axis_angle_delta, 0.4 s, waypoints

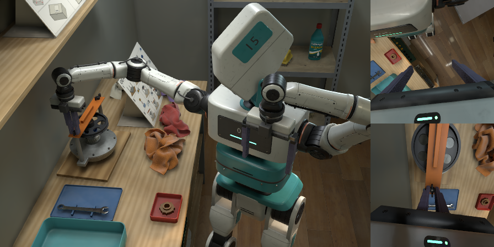R 293 -697 244, 0 0 -100, -32 95 0, 16. L 271 139 447, 0 0 -100, 0 100 0, 128. Base. Camera 1190 489 1330, -65 -46 -61, -55 84 -4

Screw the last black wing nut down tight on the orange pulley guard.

right position: 0.0 0.0 0.0; rotation: 0.00 0.00 -1.00 52.5; gripper: 0.0
base: 0.0 0.0 0.0
